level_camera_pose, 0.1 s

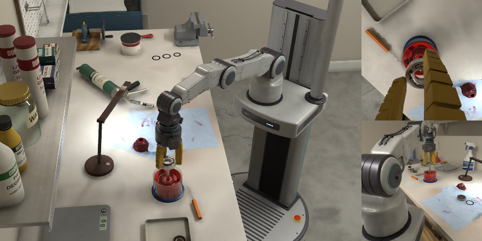R -38 1180 1269, -3 100 -4, -98 -3 19, 58. Camera 1326, 0 62 79, 100 -1 0
R490795567497600496402497519058

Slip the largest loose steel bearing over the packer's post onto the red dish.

R491800567498600497402498519052
